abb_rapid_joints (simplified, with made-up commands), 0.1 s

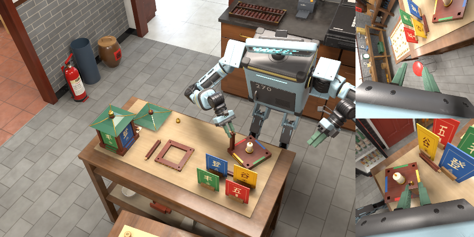R joints 58 37 -35 128 -116 82 0, 441 -96 160, 31 60 -74, 89 -45 1, 19. L joints 98 76 -48 119 -84 72 -82, 482 315 350, 58 -41 -71, -57 41 -71, 40. Torso joints 453. Base. Camera 1603 400 1609, -56 -41 -72, -51 86 -9
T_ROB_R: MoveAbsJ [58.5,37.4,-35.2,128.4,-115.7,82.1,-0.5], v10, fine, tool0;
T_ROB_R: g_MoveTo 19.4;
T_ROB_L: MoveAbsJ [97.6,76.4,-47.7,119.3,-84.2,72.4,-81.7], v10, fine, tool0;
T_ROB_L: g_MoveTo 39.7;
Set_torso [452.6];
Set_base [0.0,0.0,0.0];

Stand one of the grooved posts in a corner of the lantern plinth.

T_ROB_R: MoveAbsJ [59.4,37.2,-35.3,128.4,-115.2,83.2,0.2], v40, fine, tool0;
T_ROB_R: g_MoveTo 0.3;
T_ROB_L: MoveAbsJ [97.8,76.5,-47.5,119.4,-84.1,72.5,-81.6], v10, fine, tool0;
